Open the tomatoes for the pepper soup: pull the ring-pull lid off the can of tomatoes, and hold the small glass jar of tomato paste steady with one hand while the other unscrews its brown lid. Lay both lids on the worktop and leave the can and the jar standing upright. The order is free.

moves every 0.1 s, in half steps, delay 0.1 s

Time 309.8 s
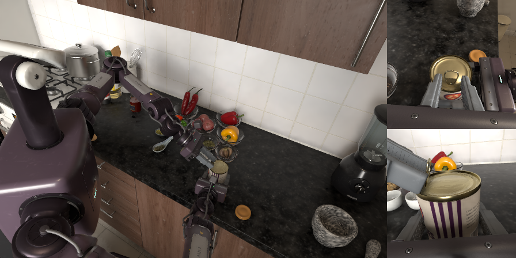C537 R538687422535517592594500465072e506642290 L531671419575560473466500406029e428613492

L497504501514500534500e560450466
L496504500513498536500
L496504500513500536500
L497506501513500536500
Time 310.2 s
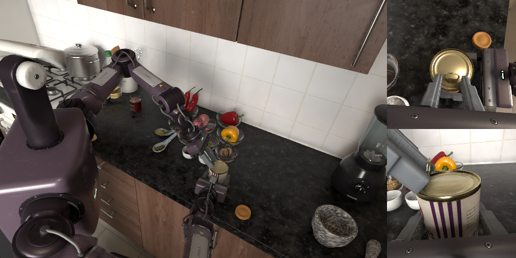C537 R538687422535517592594500465072e506642290 L531672419553582481467500406029e444600483

L498508499512500531500
L498508499508500519500
hold
R497498501
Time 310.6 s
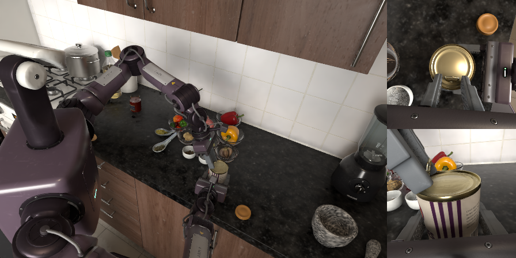C537 R538687422535517592594500465072e506642290 L531672419537592487467500406029e451596477

hold
L498506499500500500497
hold
hold
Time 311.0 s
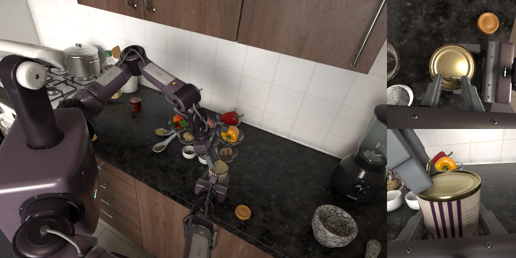C537 R538687422535517592594500465072e506642290 L531672419537592487467500406029e451596477

hold
hold
L498506499500502500497
R498498499
